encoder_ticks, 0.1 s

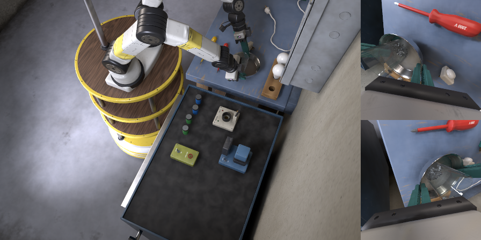R joints -3 31 16 115 -2 11 8, 621 59 950, 35 38 -86, -20 92 33, 5. L joints 9 20 -4 124 53 16 -51, 598 192 950, 46 -24 -86, -13 93 -34, 6. Camera 761 -827 2225, -23 39 -89, 91 41 -5
2014,2398,2232,3352,2021,2177,2139,5,2153,2275,2007,3463,2650,2231,1466,6

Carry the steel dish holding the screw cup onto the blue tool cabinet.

2036,2358,2261,3333,2037,2238,2135,0,2082,2229,1934,3445,2554,2288,1582,0
